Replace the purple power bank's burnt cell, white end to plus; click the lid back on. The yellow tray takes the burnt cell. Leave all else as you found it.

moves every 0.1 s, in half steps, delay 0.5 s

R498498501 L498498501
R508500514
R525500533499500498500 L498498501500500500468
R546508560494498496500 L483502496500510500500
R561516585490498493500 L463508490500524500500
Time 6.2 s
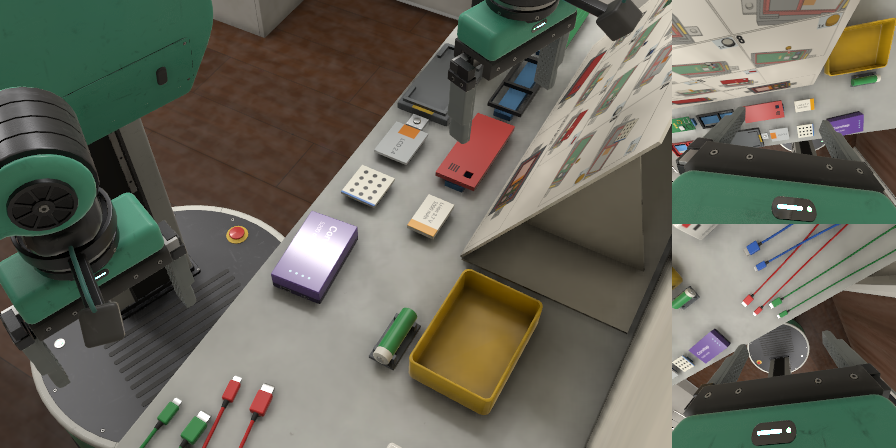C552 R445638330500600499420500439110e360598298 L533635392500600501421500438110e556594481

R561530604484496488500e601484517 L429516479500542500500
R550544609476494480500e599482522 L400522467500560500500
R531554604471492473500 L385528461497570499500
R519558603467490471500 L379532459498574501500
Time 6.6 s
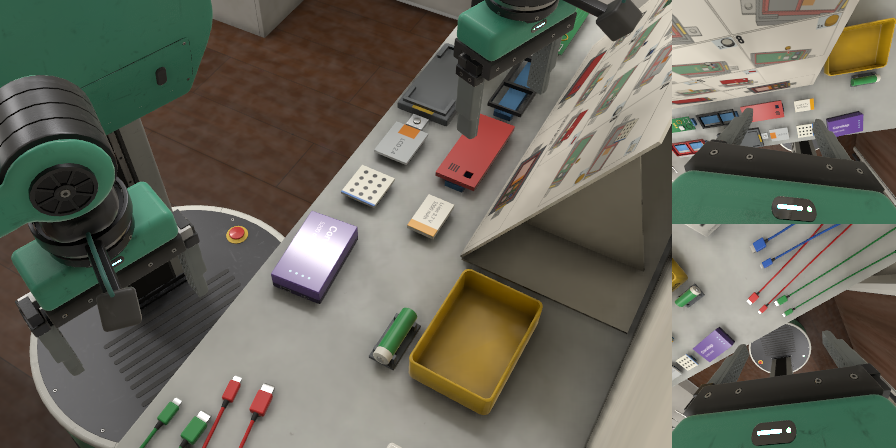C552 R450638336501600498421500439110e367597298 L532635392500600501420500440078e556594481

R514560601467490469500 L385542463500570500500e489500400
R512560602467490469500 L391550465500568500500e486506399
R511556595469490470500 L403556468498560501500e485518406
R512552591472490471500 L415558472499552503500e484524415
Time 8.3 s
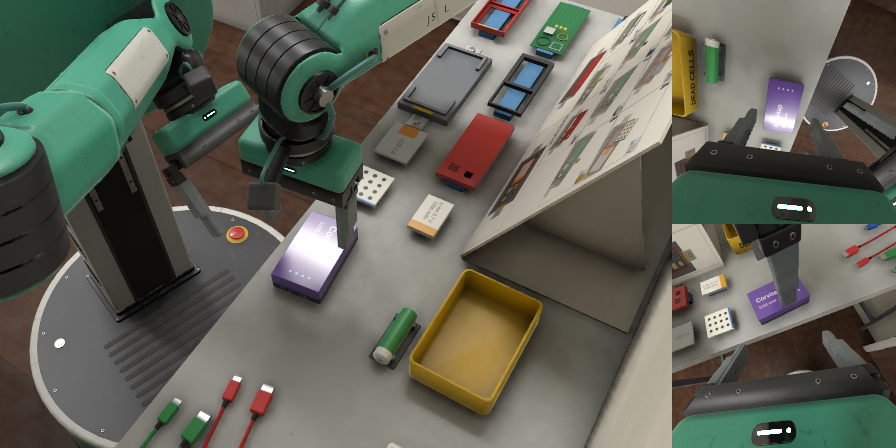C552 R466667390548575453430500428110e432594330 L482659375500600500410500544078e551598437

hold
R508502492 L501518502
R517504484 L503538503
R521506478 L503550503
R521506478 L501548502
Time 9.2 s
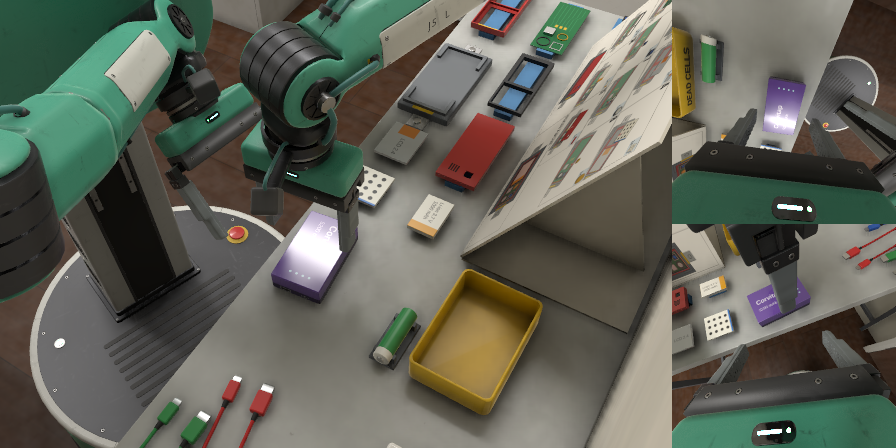C552 R468667388548575453430500429110e430594328 L483664375500600500410500544078e552602437

hold
L498498501500500500467
L497498499
hold
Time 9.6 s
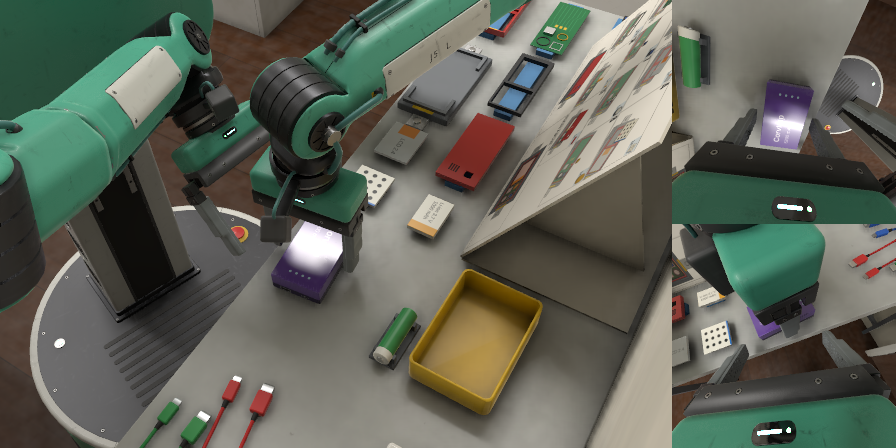C552 R473669384548574453431500428110e428594326 L483672375500600500410500544078e552606436

hold
L498498501500502500500
L498496501502508504500e498496501
L497494499503514507500
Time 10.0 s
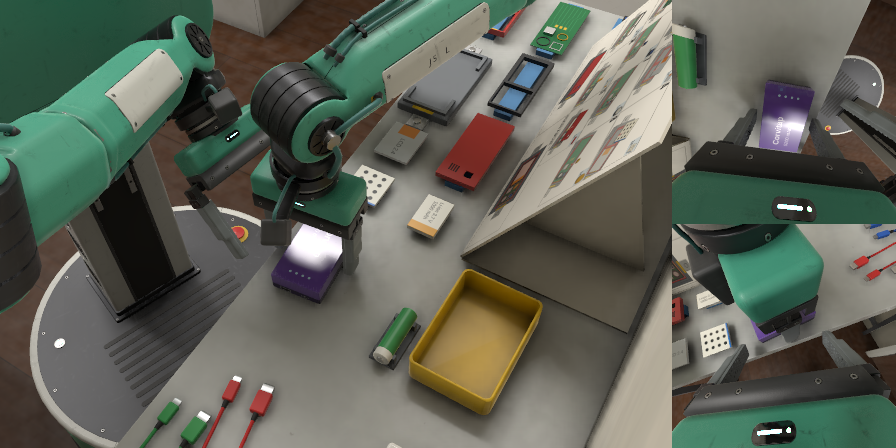C552 R473669384548574454431500428110e428594326 L483673375500600500410500544060e552606436

L499492498507522512500
L499490498511528515500
L499488498512530517500
L499488498511528515500
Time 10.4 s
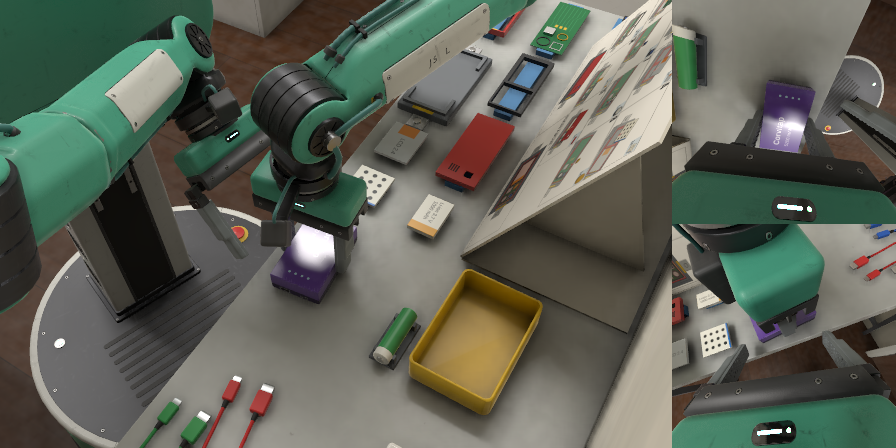C552 R473669384548574454431500428110e428594326 L483673375499600500411499545059e552606436

L500492500508520509500
L498494501505512507500
L498494501503506503500
hold
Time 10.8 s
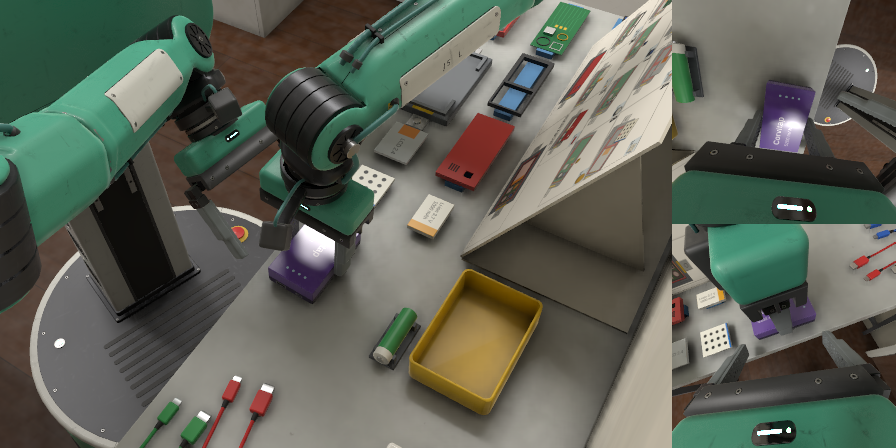C552 R473669384548574454431500428110e428594326 L483671375491599507420488559059e553608437

hold
L496498500
R499500498
R507506490
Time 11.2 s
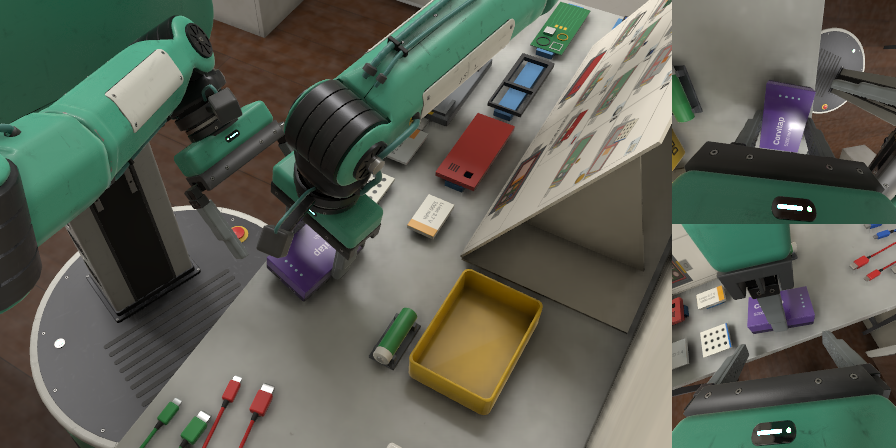C552 R473669384548574454431500428110e428594326 L484670375485598514429479568059e553609437

R515512485
R518514481
R514512483
R507506490
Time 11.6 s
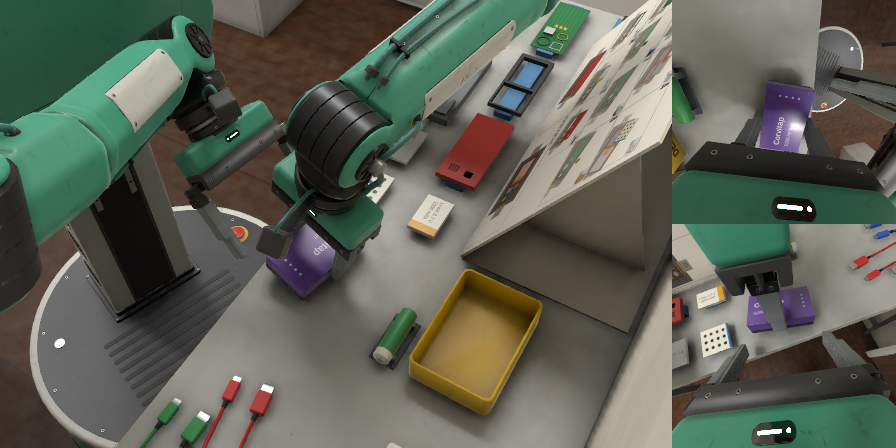C552 R473669384548574454431500428110e428594326 L484670375485598515430479568059e553609436

R501500497502500499500
hold
hold
hold
